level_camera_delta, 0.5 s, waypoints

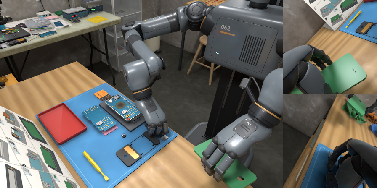R 46 550 500, -1 100 3, 53 3 -85, 0, tips 17 34 108, 25 56 109, 6 45 64, -13 42 57. L 199 445 310, 1 100 0, 89 -1 47, 67, tips 17 -6 124, 27 -90 125, 6 -90 125, -16 -90 121. Camera 1355, 0 61 79, 100 1 0

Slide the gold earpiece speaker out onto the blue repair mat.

R465455516501500501501t500500500i500503500m500499510r500499509 L500500500500500500485t500487500i502507501m500505500r498502500
